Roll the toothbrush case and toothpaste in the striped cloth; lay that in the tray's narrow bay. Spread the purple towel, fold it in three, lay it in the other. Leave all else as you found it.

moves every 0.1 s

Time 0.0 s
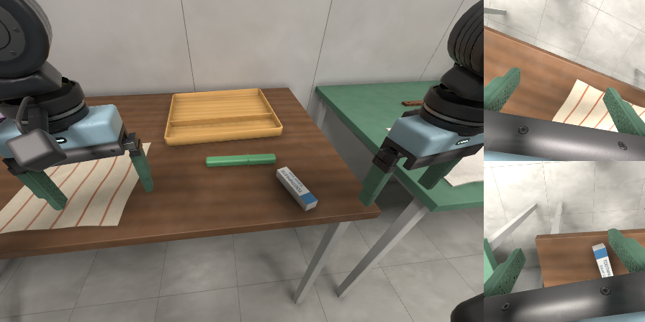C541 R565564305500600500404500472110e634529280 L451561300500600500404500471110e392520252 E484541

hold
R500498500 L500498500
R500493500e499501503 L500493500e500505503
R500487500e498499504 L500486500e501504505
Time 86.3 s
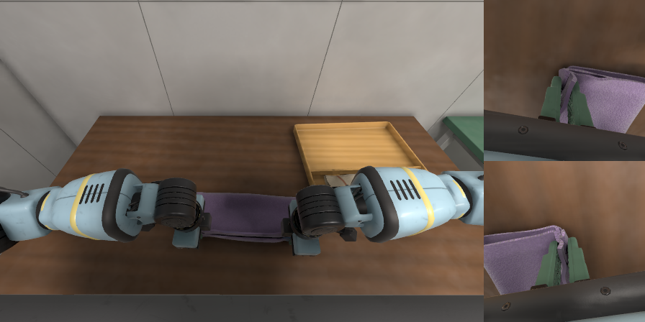C550 R537638300500599513498513401011e611566289 L473637302500599512503488599010e397579282 E500550

R501504502499500499495 L499504502499499500495
L499504502499500500495
hold
L499505501500500501500
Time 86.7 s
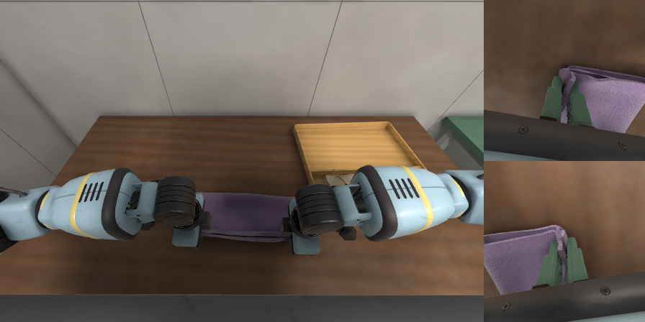C550 R537637300501599512498512401009e611566289 L473637302501599512503488599008e397578282 E500550

hold
hold
hold
R501497504501500500500 L499498502501499500500
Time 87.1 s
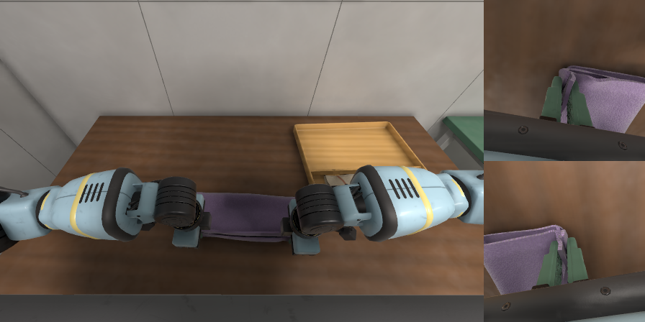C550 R537637300501599512498512401009e611566289 L473637302500599512503488599009e397579282 E500550

R502488508504499500500 L499488504504498500500
R502475514507498500500 L499475508507497500500
R501462518510498500500 L499462511510497500500
R500455522512499500500 L500455517512498500500
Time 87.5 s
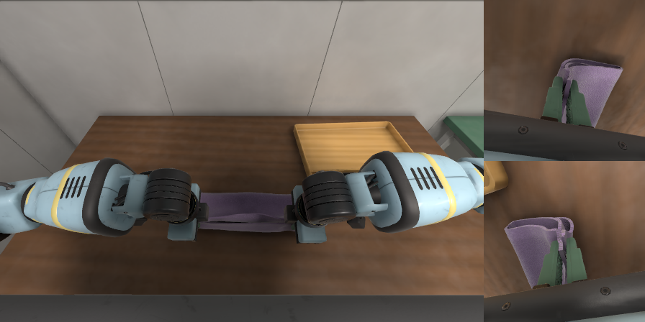C550 R537624306500597524500524403007e613560289 L472624306500597524499476597007e396575283 E500550

R500454524513500500500e502474504 L500453522513499500500
R500455527513500500500e501473504 L500454526514500500500
R500457530513500500500 L500457530513500500500
R500461534512500499500 L500461534512500500500e502477508
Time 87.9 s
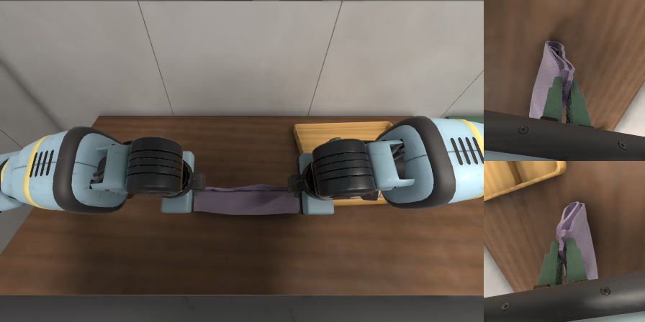C550 R537604318499591542500542409007e613549290 L472604318500591542499458591007e396565287 E500550

R500465539511500499500 L500465538511500500500e502478507
R500470540510500500500 L500470541510500500500
R500474539509500500500 L500474539509500500500
R500481530507500500500 L500481530507500500500
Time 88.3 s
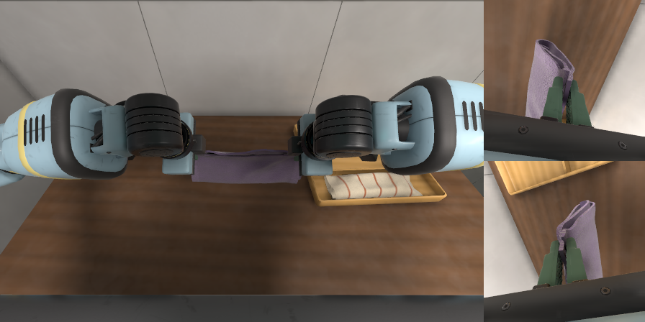C550 R537592335500584554500554416007e612543291 L472591334499584554499446584007e398557290 E500550

R499488519505500500500 L500487520505500500500
R500494509 L500494509503500500500
R500498503
R500500500501500500500 L500501500
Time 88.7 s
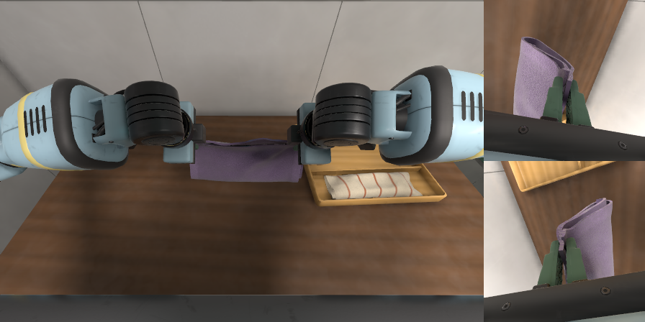C550 R537589339500582557500557418007e612542292 L472589338500582557499443582007e398556291 E500550

hold
hold
L500500500501500500500
hold
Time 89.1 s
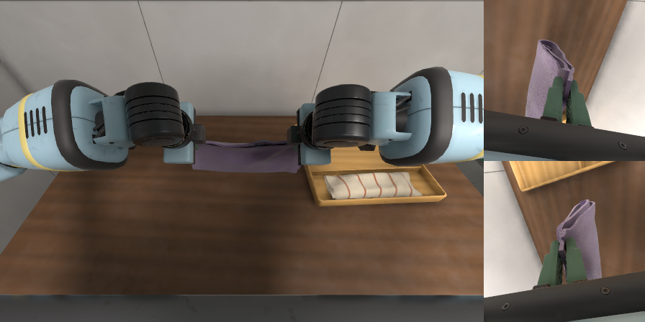C550 R537589339500582557501557418007e612542292 L472589338500582557499443582007e398556291 E500550

hold
hold
hold
hold
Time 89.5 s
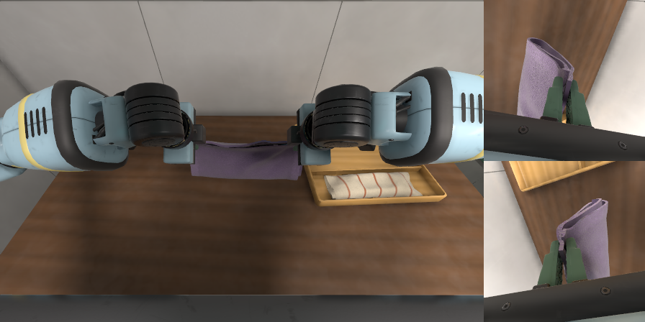C550 R537589338500582557501557418007e612542292 L472589338500582557499443582007e398556291 E500550

B500497499
B500492499
B500486498
B501482497
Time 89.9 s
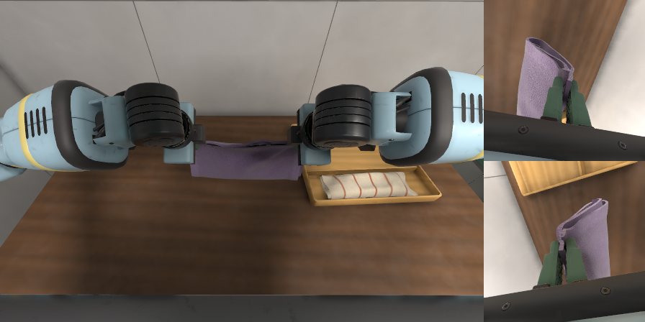C550 R537589338500582557501557418007e611542292 L472589338500582557499443582007e397556290 E500550

B501477496
B501474495
B501470495
R501500500 B501468494
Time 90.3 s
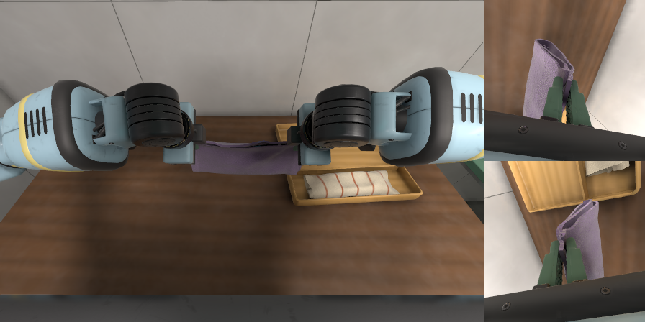C550 R537589338500582557501557418007e612542292 L472589338500582557499443582007e398556291 E500550

B501466494
B501464494
B500463494
R501500500 B500463493
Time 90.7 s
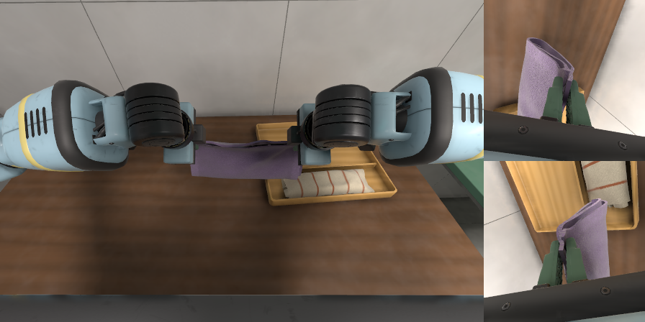C550 R537590339500582557501557418007e609542292 L472589338500582557499443582007e396556290 E500550

B501465493
B501466494
B501468495
B501471495
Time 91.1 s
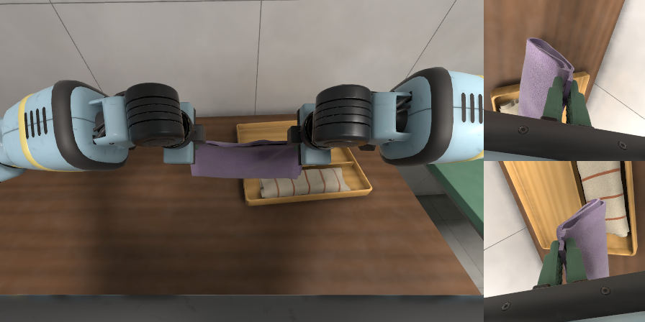C550 R537590339500582557501557418007e610542292 L472589338499582557499443582007e396556290 E500550

B501474495
B501478496
B500482497
B500487498
